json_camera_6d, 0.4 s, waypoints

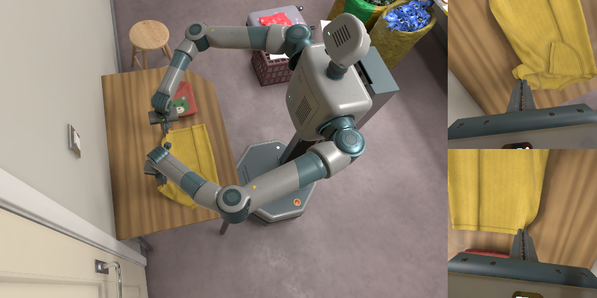R -291 -90 1502, -11 42 90, -97 17 -20, 3. L -266 142 1335, -11 43 90, 99 14 5, 3. Base. Camera 1387, 8 -42 -90
{"right": {"position": [-0.291, -0.090, 1.502], "rotation": [0.236, 0.889, -0.391, -0.966, 0.171, -0.196], "gripper": 0.003}, "left": {"position": [-0.266, 0.142, 1.335], "rotation": [0.108, -0.892, 0.439, 0.988, 0.145, 0.050], "gripper": 0.003}, "base": [0.000, 0.000, 0.000]}

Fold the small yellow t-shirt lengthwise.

{"right": {"position": [-0.277, -0.097, 1.494], "rotation": [0.235, 0.888, -0.394, -0.960, 0.147, -0.239], "gripper": 0.001}, "left": {"position": [-0.226, 0.122, 1.315], "rotation": [-0.068, -0.902, 0.426, 0.986, 0.004, 0.166], "gripper": 0.000}, "base": [0.000, 0.000, 0.000]}
